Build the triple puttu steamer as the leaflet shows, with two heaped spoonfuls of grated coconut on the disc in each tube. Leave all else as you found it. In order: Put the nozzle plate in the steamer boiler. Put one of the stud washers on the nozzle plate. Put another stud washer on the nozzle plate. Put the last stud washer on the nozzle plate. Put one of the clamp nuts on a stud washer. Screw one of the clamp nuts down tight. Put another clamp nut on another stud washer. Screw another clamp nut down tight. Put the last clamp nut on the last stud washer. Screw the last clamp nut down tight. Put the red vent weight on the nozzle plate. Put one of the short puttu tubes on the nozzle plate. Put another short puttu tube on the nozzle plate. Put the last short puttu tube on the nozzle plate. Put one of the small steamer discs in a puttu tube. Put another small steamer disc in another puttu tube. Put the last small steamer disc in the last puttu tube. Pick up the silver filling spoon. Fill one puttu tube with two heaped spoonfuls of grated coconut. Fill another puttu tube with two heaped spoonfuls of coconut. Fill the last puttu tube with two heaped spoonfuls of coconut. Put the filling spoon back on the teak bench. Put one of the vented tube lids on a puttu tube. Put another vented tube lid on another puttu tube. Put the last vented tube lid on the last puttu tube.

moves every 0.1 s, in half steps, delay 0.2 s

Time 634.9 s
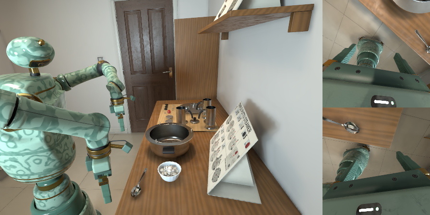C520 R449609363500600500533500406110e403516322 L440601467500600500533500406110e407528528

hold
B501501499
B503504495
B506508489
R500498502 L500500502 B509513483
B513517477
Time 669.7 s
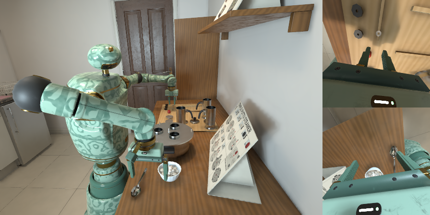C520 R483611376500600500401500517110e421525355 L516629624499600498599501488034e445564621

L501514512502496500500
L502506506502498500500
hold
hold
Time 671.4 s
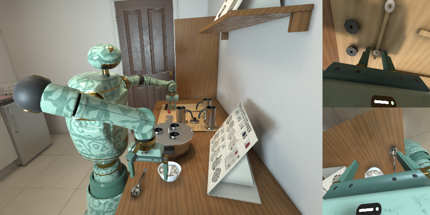C520 R483611376500600500402500517110e421525355 L517639628500600500600500492034e447566620

hold
hold
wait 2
L500482500
L496466496
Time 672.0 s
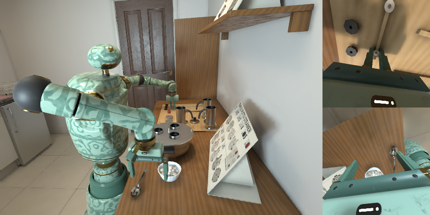C520 R483611376500600500402500517110e421525355 L517639628500600500600500492017e447566620

L482452471500504500500
L469446437500508500500
L459446408500510500500
L455454388498510502500
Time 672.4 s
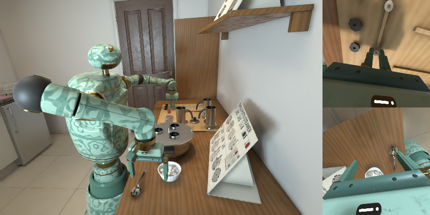C520 R483611376500600500401500517110e421525355 L514630621500600500599500489017e442563622

L456462376498512502500
L462466371498512502500
L470470371498512502500
L474472368498512502500
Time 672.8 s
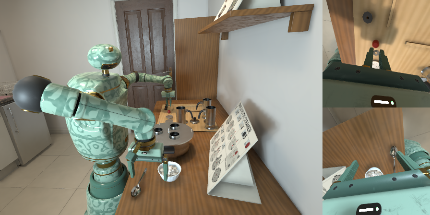C520 R483611376500600500402500517110e421525355 L505621596500600500598500481017e439560623

L480474368498512500500
L489476367498512500500e580522474
L495478363500512502500e601520464
L501478366500512502500e613524447
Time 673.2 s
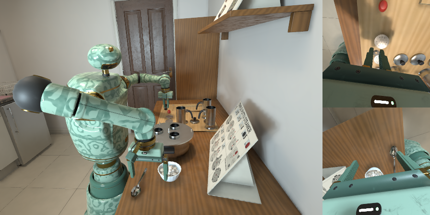C520 R483611376500600500401500517110e421525355 L502617572500600500596500474017e451564619

L507480366500512500500
L513480367498512500500
L521480367498514500500
L528482370498512500500
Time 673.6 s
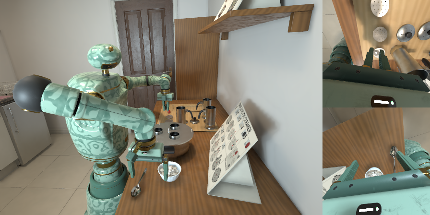C520 R483611376500600500401500517110e421525355 L503612543500600501594500465017e475569605

L534482370498512500500
L540484371498512500500
L546486373498512498500
L552486376498512498500e550488376
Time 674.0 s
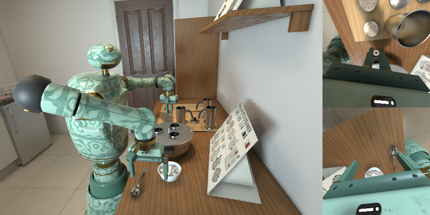C520 R483611376500600500401500517110e421524355 L509609516499600500590501457017e495567581

L560488380498512498500e536488378
L565488383498512498500e524482378
L569490389498512498500
L570494401498510498500
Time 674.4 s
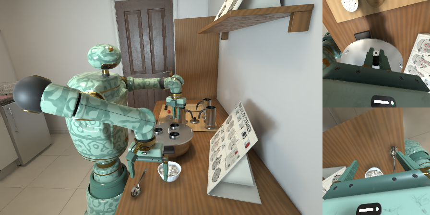C520 R483611376500600500401500517110e421524355 L523605486499600501586501448017e503563554

L558498428498508498500
L540500455
L524500478
L515500489498502498500
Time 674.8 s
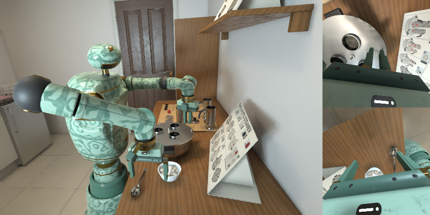C520 R483611375500600500401500517110e421525355 L534605470499600501582501443017e503559534

hold
hold
hold
hold
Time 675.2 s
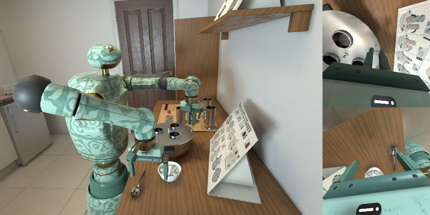C520 R483611375500600500401500517110e421525355 L536605468500600500582500443017e503559532

hold
L498512500
L498522498
L496526498
L496524498
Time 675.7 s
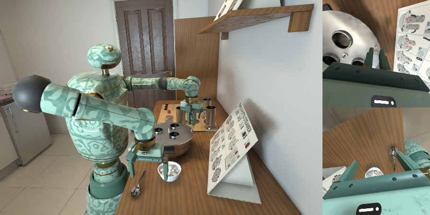C520 R483611375500600500402500517110e421525355 L536607468500600500582500443017e503560532

L500522504
L501518508
L502514506
L500510500
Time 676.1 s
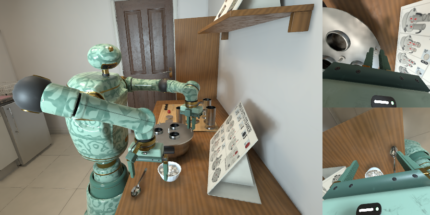C520 R483611375500600500401500517110e421525355 L536612469500600500582500443017e503563532

L498504498
hold
hold
L498506500
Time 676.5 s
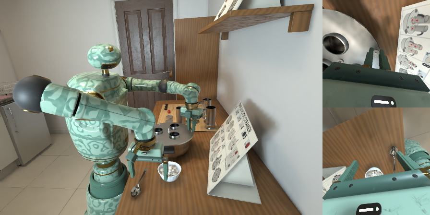C520 R483611375500600500401500517110e421525355 L536614469500600500582500443017e503564532

L500512500500500500511
L500510500
hold
hold
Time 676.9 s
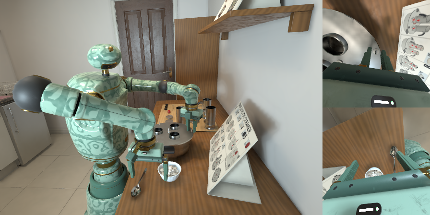C520 R483611375500600500401500517110e421525355 L536616469500600500582500443028e502565532

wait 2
L498472502
L498444506500498500506e504472502
L496428524500496500500e504464522
L496426550500494500500e506462549
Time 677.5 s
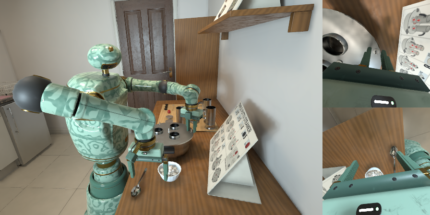C520 R483611375500600500401500517110e421525355 L536612469500600500582500443028e503562533

L493432584500492500500
L489446609500490502500
L488464625500490502500
L488480631500490502500
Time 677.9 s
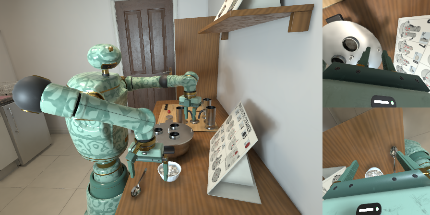C520 R483611375500600500401500517110e421525355 L535596485500600499585499448034e504555549

L487490633502490500500e475504616
L488498631502490500500
L487506633502490502500
L489510636502488502500
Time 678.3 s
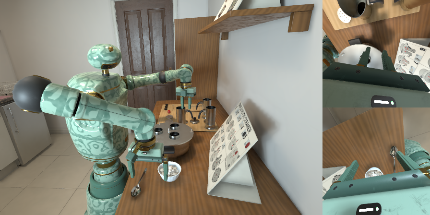C520 R483611376500600500402500517110e421525355 L532593509501600499588499453034e498555574

L487514635502488502500
L487516633500490500500
L487518633500490500500
L488522631502490502500e428514573
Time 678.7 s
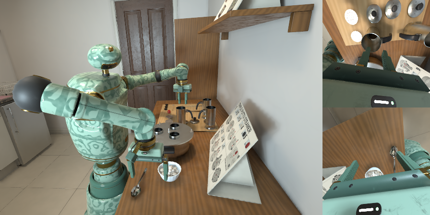C520 R483611376500600500402500517110e421525355 L529596540501600499592499461034e485556596

L488524631502490502500
L490524628502490500500
L490526628502490500500
L488528627500490500500
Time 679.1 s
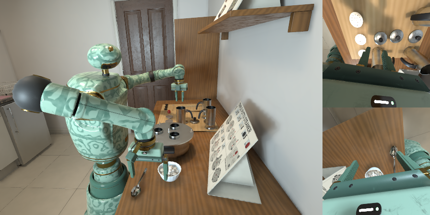C520 R483611376500600500401500517110e421525355 L527601568500600499595500468034e470559610

L488530629500490500500
L488532627502490500500
L490534626502488500500
L490536626502490500500
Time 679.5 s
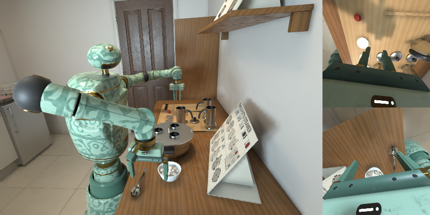C520 R483611376500600500402500517110e421525355 L525606592500600499597500474034e456560618

L490538626502490500500
L490540624502490500500
L490546624500490498500
L490550622500490498500
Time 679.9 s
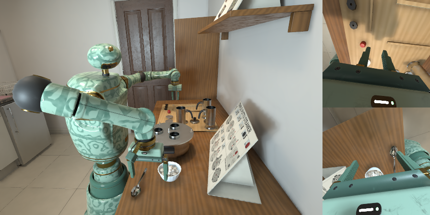C520 R483611376500600500401500517110e421525355 L522615622499600499598501483034e450561620

L491554612502490500500
L492558600502492500500
L496550570502494498500
L499536542502496498500
